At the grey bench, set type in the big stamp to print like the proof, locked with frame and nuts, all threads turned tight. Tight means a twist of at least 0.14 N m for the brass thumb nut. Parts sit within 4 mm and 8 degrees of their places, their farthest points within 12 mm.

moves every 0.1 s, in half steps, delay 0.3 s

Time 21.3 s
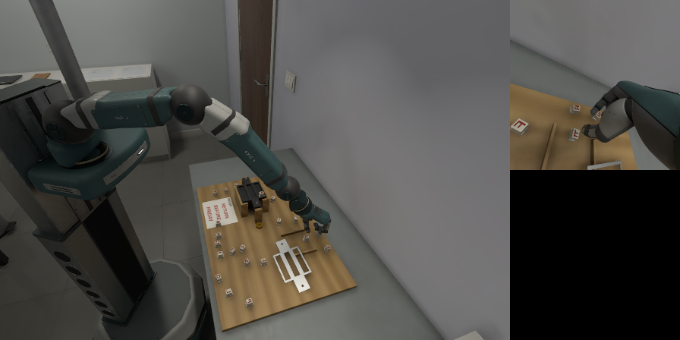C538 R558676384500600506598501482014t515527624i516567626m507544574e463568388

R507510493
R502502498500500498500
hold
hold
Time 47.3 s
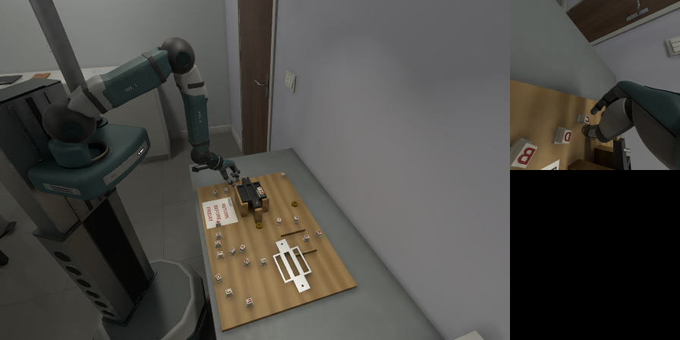C538 R479682462547586481537500593014t515526624i515567626m506543574e445547442

Ri500494500
Rt500504500i500494500
Rt500499500i500497499
Rt500500499m500500499
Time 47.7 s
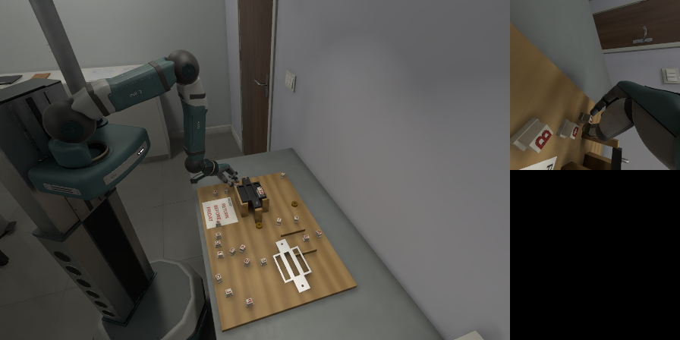C538 R479684462564575484523500597006t515532624i515562626m506543574e446554444

R492496499m500500498
R453478494500494500500t500504499i500497499
R413462490500490502500i500497500m500500498
R405480489500488502500
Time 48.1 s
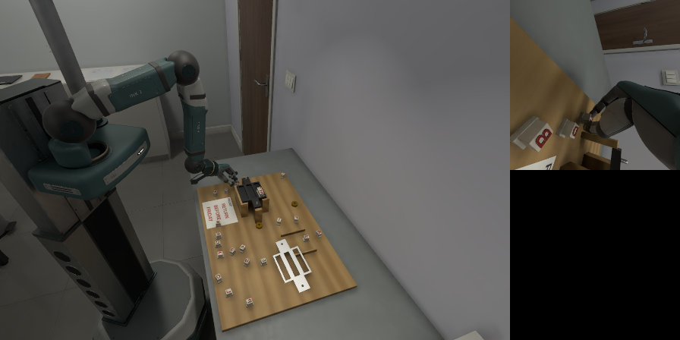C538 R479684462564575485523500597004t515533624i516560625m506544574e446553444

R421508491500490502500
R443526493500492502500
R461528496502496504500
R482518498506516526500
